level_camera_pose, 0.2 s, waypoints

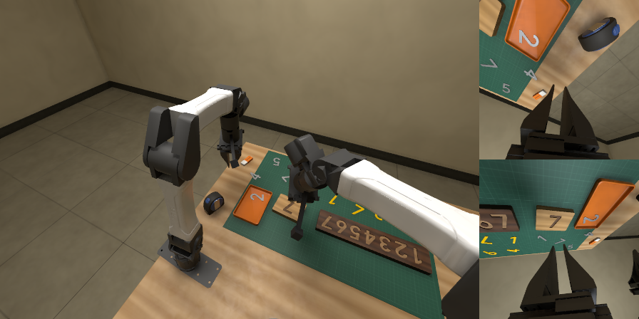R 166 523 379, 1 83 55, -99 -5 11, 16. L -27 514 523, 3 99 13, -100 2 3, 18. Camera 649, 0 68 73, 100 0 0
R541631345501583555401495511016 L493629381503599513400502503018

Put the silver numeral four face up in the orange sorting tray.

R548630335501588548401496511016 L498630384503599517401505490018
